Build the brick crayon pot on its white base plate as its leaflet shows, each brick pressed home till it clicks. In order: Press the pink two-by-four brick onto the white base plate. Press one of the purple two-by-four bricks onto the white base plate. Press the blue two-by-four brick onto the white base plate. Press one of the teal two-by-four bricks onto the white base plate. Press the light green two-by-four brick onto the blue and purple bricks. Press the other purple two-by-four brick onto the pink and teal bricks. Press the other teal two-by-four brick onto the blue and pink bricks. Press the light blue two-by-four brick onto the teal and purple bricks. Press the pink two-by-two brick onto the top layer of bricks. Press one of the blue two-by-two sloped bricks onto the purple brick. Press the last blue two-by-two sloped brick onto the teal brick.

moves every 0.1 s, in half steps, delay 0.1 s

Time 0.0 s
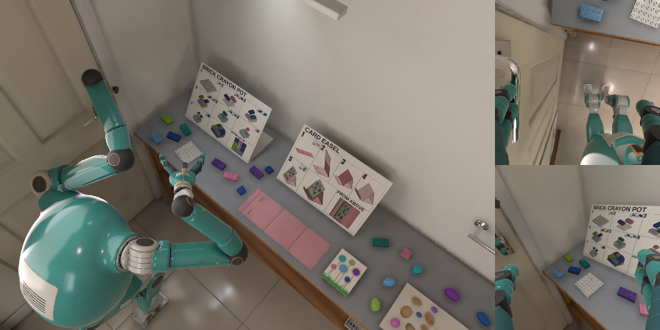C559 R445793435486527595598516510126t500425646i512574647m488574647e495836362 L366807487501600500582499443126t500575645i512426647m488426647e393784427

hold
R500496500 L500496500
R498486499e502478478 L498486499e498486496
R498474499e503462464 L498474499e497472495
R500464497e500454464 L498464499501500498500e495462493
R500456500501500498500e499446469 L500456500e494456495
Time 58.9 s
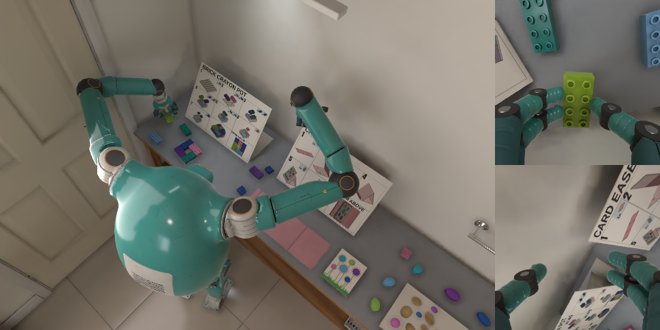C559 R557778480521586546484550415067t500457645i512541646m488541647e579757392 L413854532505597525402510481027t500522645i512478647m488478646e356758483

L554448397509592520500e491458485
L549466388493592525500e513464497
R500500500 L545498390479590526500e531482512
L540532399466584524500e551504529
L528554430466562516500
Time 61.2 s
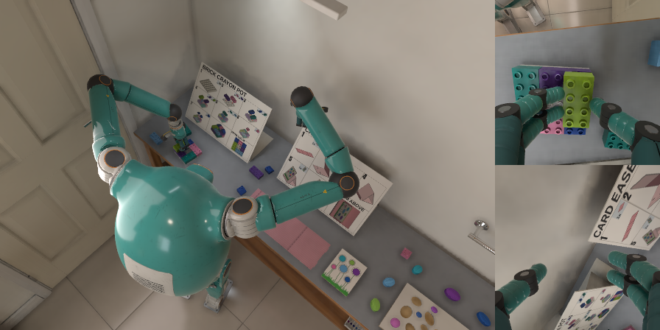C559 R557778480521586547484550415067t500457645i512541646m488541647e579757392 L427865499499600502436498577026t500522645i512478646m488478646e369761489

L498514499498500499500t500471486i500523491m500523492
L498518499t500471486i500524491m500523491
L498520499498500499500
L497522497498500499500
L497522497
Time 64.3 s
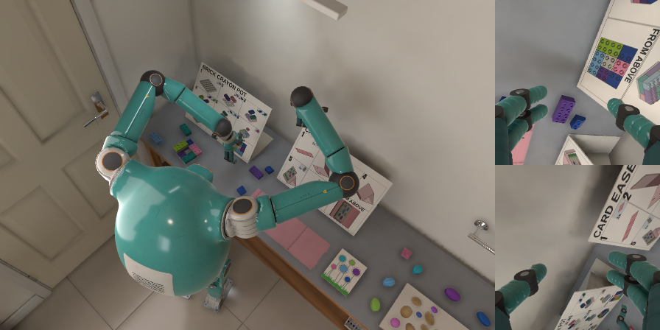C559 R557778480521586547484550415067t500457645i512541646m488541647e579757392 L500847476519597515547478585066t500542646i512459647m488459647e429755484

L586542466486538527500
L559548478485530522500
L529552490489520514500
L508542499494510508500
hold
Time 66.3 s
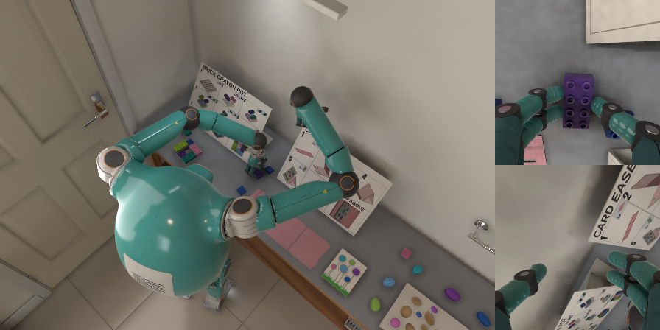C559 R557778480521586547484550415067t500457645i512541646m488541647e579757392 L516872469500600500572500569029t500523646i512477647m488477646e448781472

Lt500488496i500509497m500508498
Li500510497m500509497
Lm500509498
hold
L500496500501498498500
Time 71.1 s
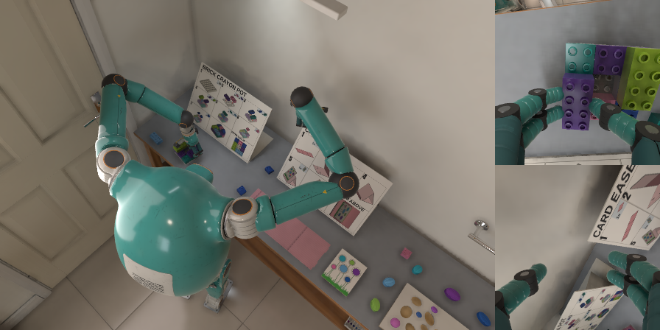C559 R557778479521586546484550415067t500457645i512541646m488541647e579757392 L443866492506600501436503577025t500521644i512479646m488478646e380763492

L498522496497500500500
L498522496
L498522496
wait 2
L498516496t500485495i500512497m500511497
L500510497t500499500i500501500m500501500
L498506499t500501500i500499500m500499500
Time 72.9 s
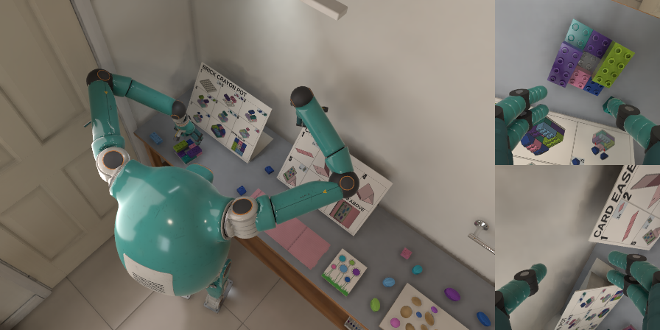C559 R557778479521586547484550415067t500457645i512541646m488541647e579757392 L439848504511598517405505530066t500542645i512459646m488459647e367752487

L466504590486408492500e499512504
L473532581478414498500e527526517
L481552565473422504500
L491554539478446505500
L496550515485470503500
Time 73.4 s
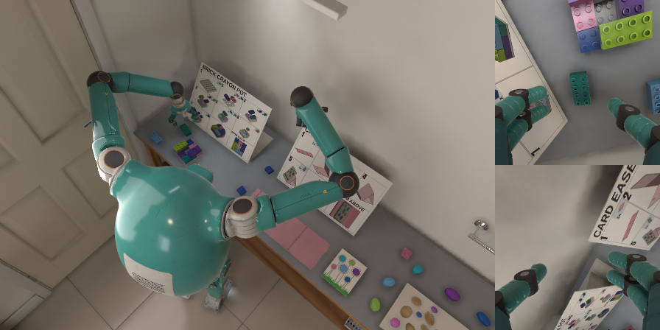C559 R557778480521586547484550415067t500457645i512541646m488541647e579757392 L432854525502600505413504450067t500543645i512459646m488459647e374761491

L497528503493488502500
L500510500
hold
hold
L500524500t500496500i500504500m500504500
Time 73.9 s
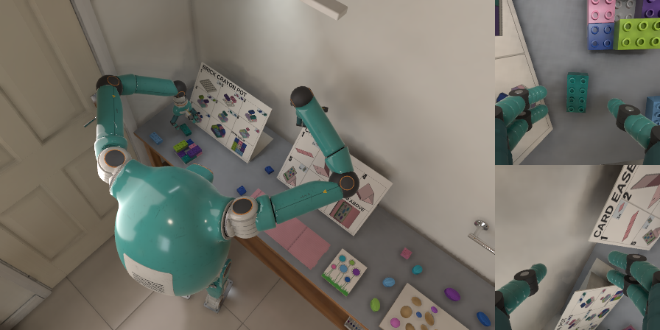C559 R557778480521586547484550415067t500457645i512541646m488541647e579757392 L431859526500600500418500443067t500543645i512459646m488459647e376764492

L500548500t500488500i500512500m500512500
L500556500t500488500i500512500m500512500
L499548502t500488500i500512500m500512500e515524504
L500532500t500488500i500512500m500512500
L500514500t500498500i500502500m500502500
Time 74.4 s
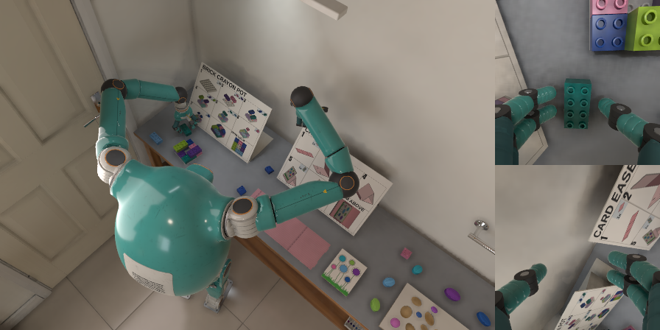C559 R557778480521586547484550415067t500457645i512541646m488541647e579757392 L431871526500600500418500443037t500528646i512473647m488473647e379770493

L501506498t500494499i500505499m500505499
Lt500496500i500505500m500504500
Lt500494499i500504499m500505499
Lt500492498i500506499m500507499
Lt500489496i500508498m500509497
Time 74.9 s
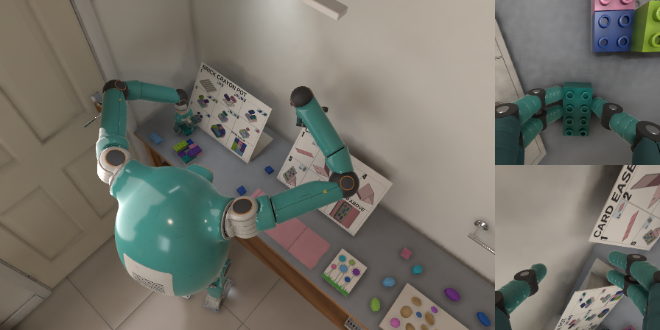C559 R557778480521586547484550415067t500457645i512541646m488541647e579757392 L431872526500600500418500443029t500523645i512477646m488477647e379771493

hold
Lt500488496i500509497m500510497
hold
Li500509498
hold
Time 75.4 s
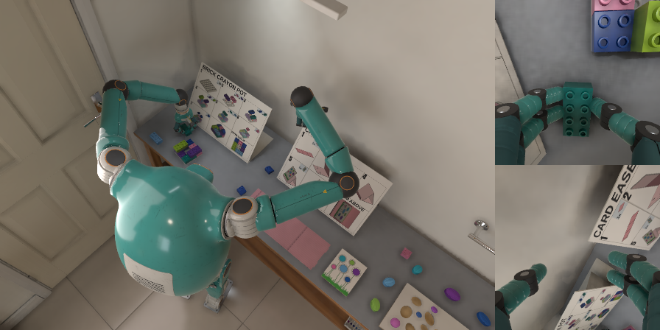C559 R557778480521586547484550415067t500457645i512541646m488541647e579757392 L431872526500600500418500443027t500522645i512478646m488478646e379771493

L500494500503500500500
L504468498507498498500
L510436490511498496500
L526412467518498494500
L539410439518496494500
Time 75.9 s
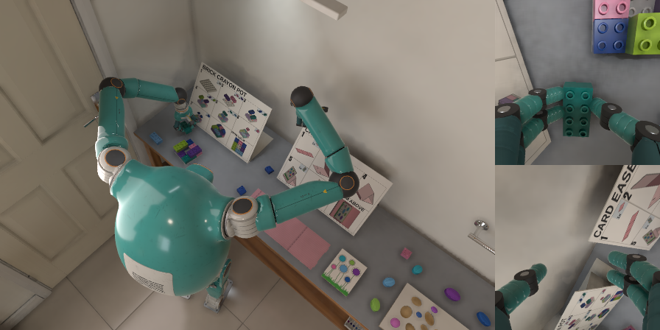C559 R557778480521586547484550415067t500457645i512541646m488541647e579757392 L433862524503600507418506442027t500522645i512478646m488478646e374761491

L539442410504492498500e500448490
L529482397487488503500e517474498
L517520424481490505500
L509542461479494507500
L504532485
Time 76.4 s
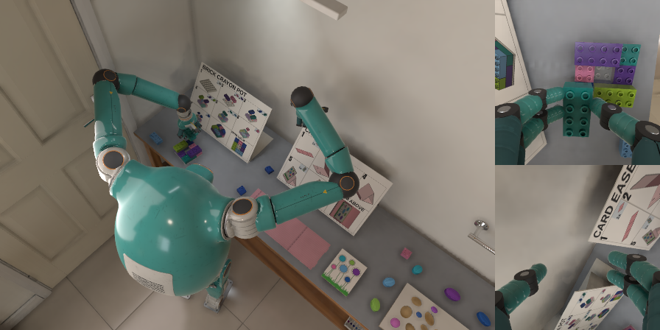C559 R557778480521586546483550415067t500457645i512541646m488541647e579757392 L440855503501600504423503436027t500522645i512478646m488478646e378757491

hold
hold
hold
hold
hold
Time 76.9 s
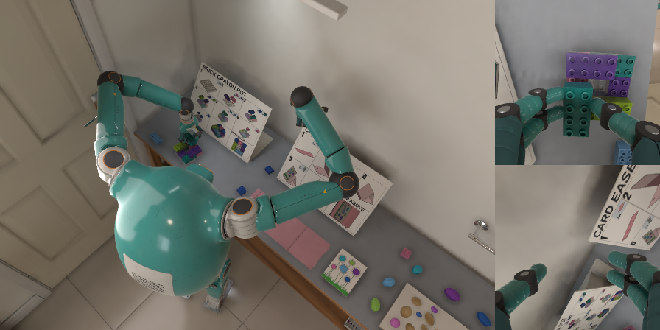C559 R557778480521586547484550415067t500457645i512541646m488541647e579757392 L441858501500600501423500436027t500522645i512478646m488478646e379758491

L500508503498502499500
L499518504498504496500
L499522502498502496500
L500520500
L500520497
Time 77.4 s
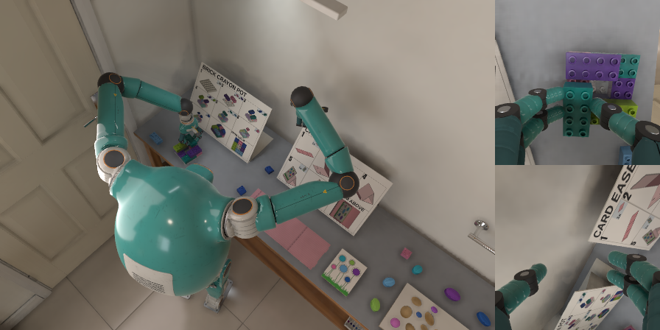C559 R557778480521586546484550415067t500457645i512541646m488541647e579757392 L441861502502600499422501437027t500522645i512478646m488478646e378761492

L500518497
L500512497
L500510497
hold
hold
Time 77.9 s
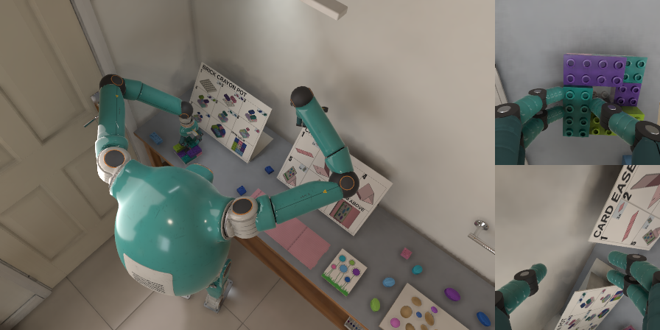C559 R557778480521586547484550415067t500457645i512541646m488541647e579757392 L441865501502600499422501437027t500522645i512478646m488478646e379763492

L500502500
L500500500500502500500
hold
L502500501
L502502501
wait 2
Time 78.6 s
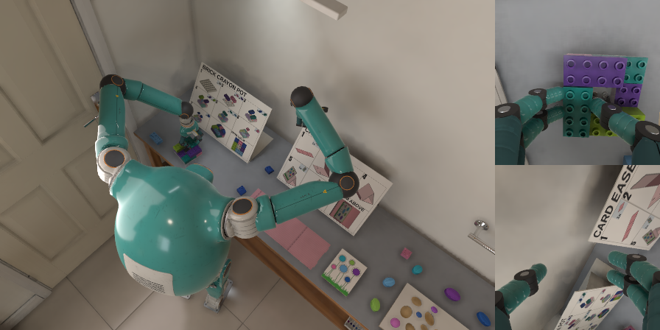C559 R557778480521586547484550415067t500457645i512541646m488541647e579757392 L441865501502600499422501438027t500522645i512478646m488478646e379763492

L500506500500500497500t500481493i500515494m500515495
L500512500498500496500t500472487i500523491m500522492
L497516500497500495500t500471486m500523491
L495520503495500493500
L492526504492500491500i500523491
L491528505490500490500i500522492
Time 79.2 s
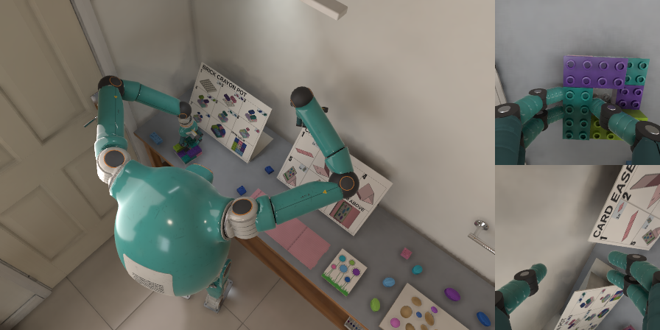C559 R557778479521586547484550415067t500457645i512541646m488541647e579757392 L441866501507600497422504438025t500521644i512479646m488479645e376765491

L491528505491500492500
L489530507492500494500e494518501
hold
hold
hold
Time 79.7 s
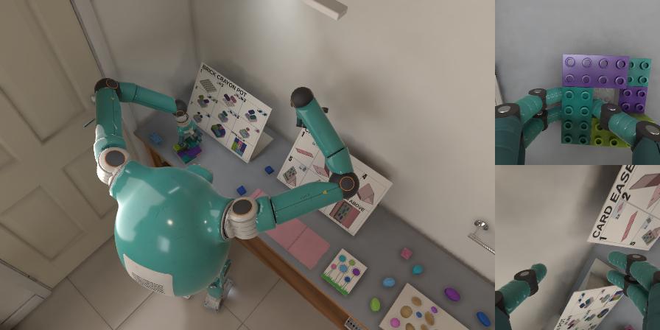C559 R557778479521586546483550415067t500457645i512541646m488541647e579757392 L440868502514599490422505438025t500521644i512479646m488479645e373767491

L495516503t500485495i500512497m500512497
L497510500t500501500i500501500m500501500
L497506500t500501500i500499500m500499500
L498504499t500502500i500497500m500497500
Lt500503500i500497500m500497500
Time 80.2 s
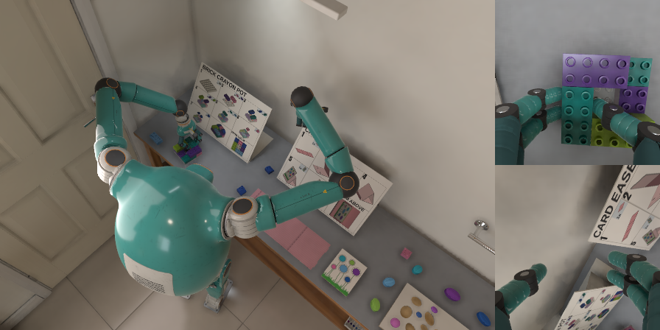C559 R557778480521586546484550415067t500457645i512541646m488541647e579757392 L440868502513599490422504438030t500523644i512477646m488477646e373767491

L501492498500498500500t500508500i500492500m500492500
L500466500503494503500t500518500i500484500m500484500
L497434503509486505500t500516501i500485500m500484500
L479408514518458509500i500489500
L457394527526430513500
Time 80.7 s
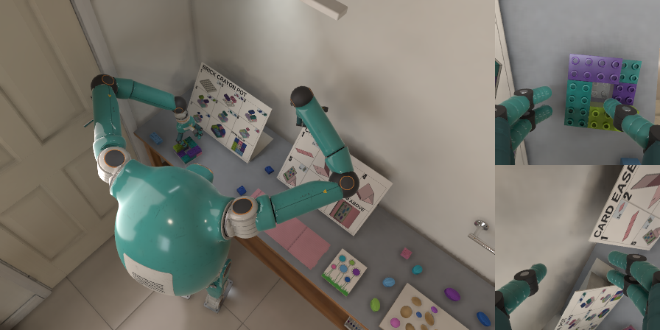C559 R557778480521586547484550415067t500457645i512541646m488541647e579757392 L437851504509600504439508422064t500541645i512460646m488460646e370757489

L444394532525414504500e450426463
L439406531522410492500t500501500e435444456
L451436522521430483500e436470459
L470464515522456482500
L488484506514478488500
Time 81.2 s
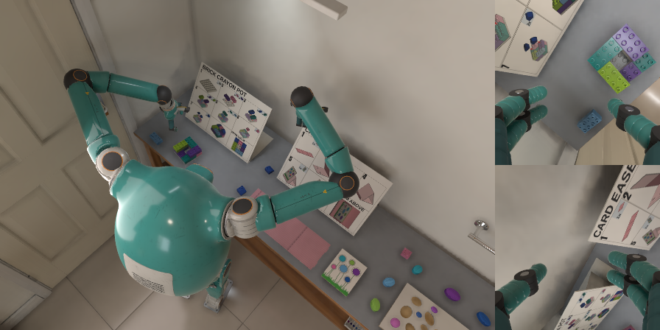C559 R557778480521586547484550415067t500457645i512541646m488541647e579757392 L425833511509595528495529404066t500542645i512459646m488459646e354745479

hold
L500502500500500500500
hold
hold
B498496501
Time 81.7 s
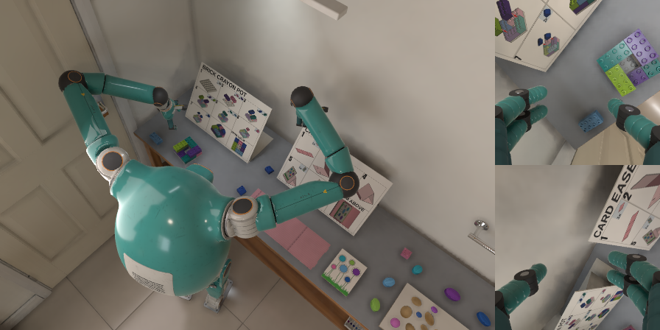C559 R557778480521586547484550415067t500457645i512541646m488541647e579757392 L425832511510595531498531405066t500542645i512459646m488459646e353745478

B495490503
B492483506
B489476508
B487471510
B486468511
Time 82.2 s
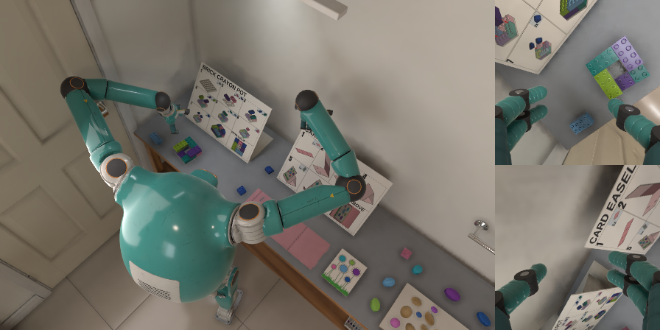C559 R562778474520586547486550415067t500457645i512541646m488541647e587757387 L429832503510595531500531405066t500542645i512459646m488459646e358745467

B485467511
B485468510
B487471509
B489475508
B491481507
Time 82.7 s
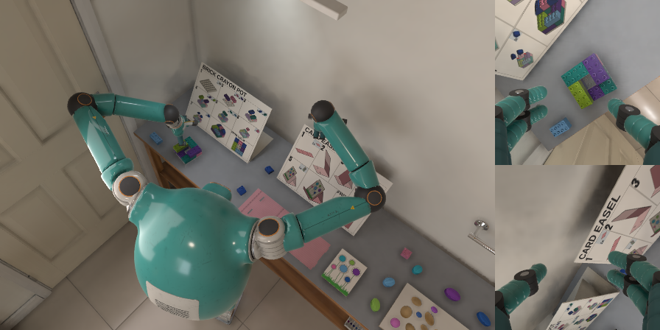C559 R573778464518586548489550414067t500457645i512541646m488541647e599757379 L439832488508595531504531405066t500542645i512459646m488459646e368745451

B494487505
hold
hold
hold
hold
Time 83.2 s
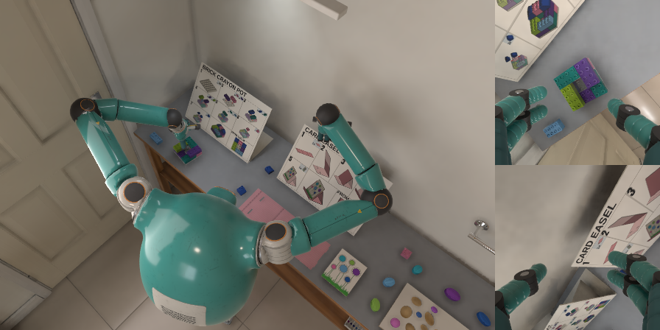C559 R573778464518586548490550414067t500457645i512541646m488541647e602757378 L439833486508595531505531405066t500542645i512459646m488459646e370745448

hold
hold
hold
hold
L494506508499476494500
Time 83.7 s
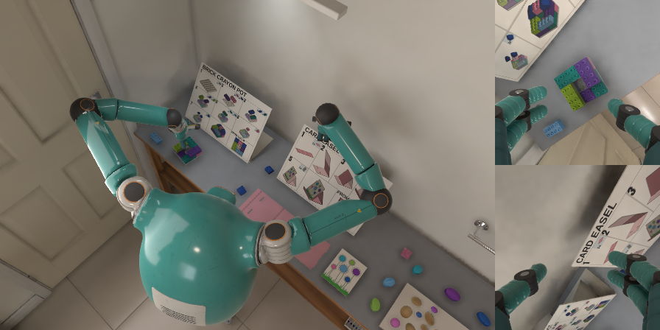C559 R574778464518586548490550414067t500457645i512541646m488541647e602757378 L439832486508595531505531405066t500542645i512459646m488459646e370745448

L485514519498448486500
L464526538496424479500
L441536558497408475500e487520497
L423536567499402473500
L413528566500400472500
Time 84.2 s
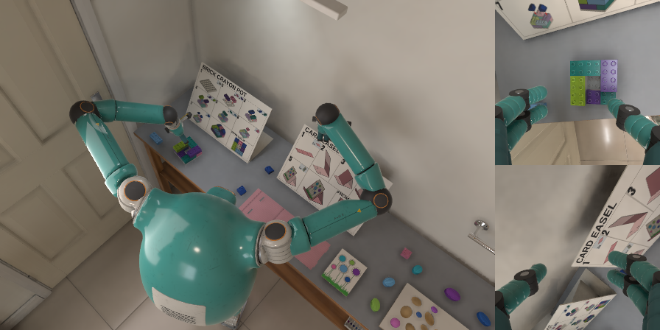C559 R574778464518586548490550414067t500457645i512541646m488541647e602757378 L427840498503594533572520434066t500542645i512459646m488459646e367750447

L407520561498398470500
L404516556494398472500e482512488
L404518549487400474500e491510495
L408522541482400475500e499516504
L419540530472404480500e517526521
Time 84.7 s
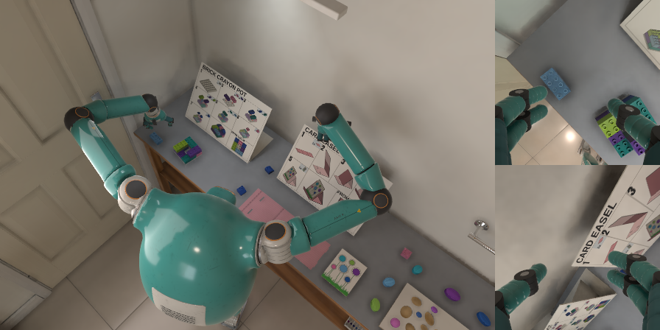C559 R574778464518586548490550414067t500457645i512541646m488541647e602757378 L402846513499597523597495524066t500542645i512459646m488459646e363755445

L436552523466412485500
L462560513471438492500
L485556506480464497500
L496534502490484500500
hold
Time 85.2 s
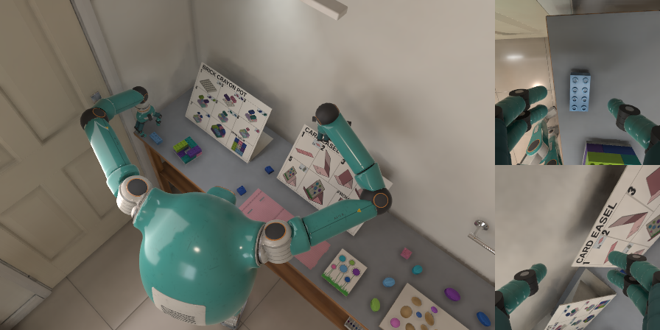C559 R574778464518586548490550414067t500457645i512541646m488541647e602757378 L392859516501600499572500569066t500542645i512459646m488459646e371765454

hold
hold
L503524503t500496500i500504500m500504500
L505548504t500488500i500512500m500512500
L506554502t500488500i500512500
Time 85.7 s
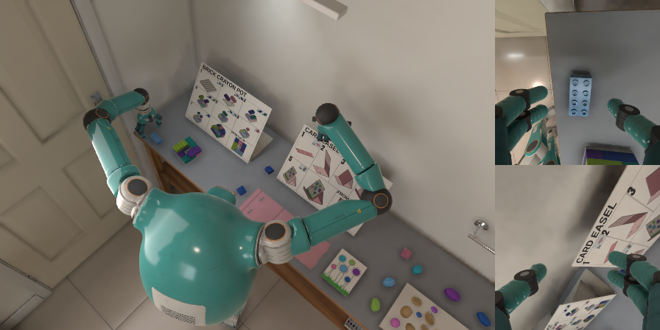C559 R574778464518586548490550414067t500457645i512541646m488541647e602757378 L393865516500600499572500569059t500539645i512462646m488462646e373769455

L503546503502500501500t500488500i500512500m500512500
L503530500t500488500i500512500m500511500
L502514501t500498500i500501500m500500501
L500506500t500496499i500503499m500503500
R500500500 Lt500497500i500503500m500503500
